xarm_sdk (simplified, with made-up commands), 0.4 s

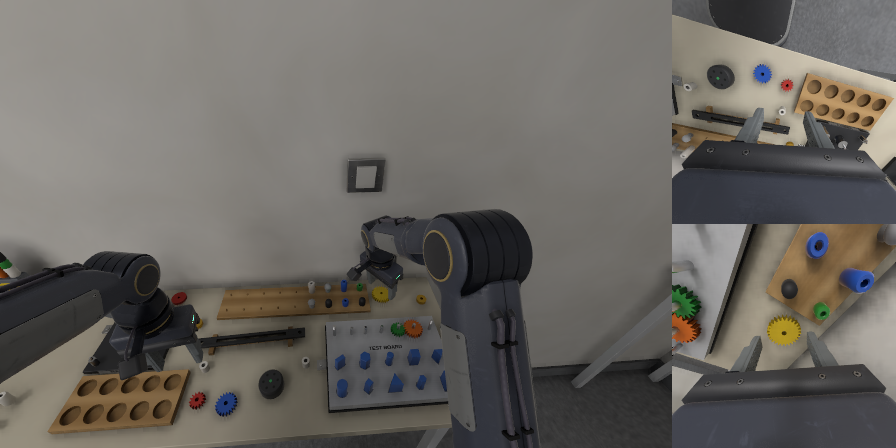R 559 -186 43, 11 -14 -98, 81 59 0, 65. L 339 258 152, 0 0 -100, -14 99 0, 57. Base. Camera 59 -8 658, 79 -8 -60, -9 -100 0
right.set_servo_cartesian([559.5, -185.8, 43.5, 179.8, 10.4, 125.9])
right.set_gripper_position(499)
left.set_servo_cartesian([339.4, 258.3, 151.9, -179.9, 0.1, -171.7])
left.set_gripper_position(440)
base.move(0.0, 0.0, 0.0)

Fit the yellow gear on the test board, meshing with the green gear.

right.set_servo_cartesian([560.1, -186.3, 36.7, 179.9, 10.2, 126.1])
left.set_servo_cartesian([339.1, 258.5, 151.9, -179.9, 0.1, -171.7])
base.move(-0.2, 0.1, 0.0)
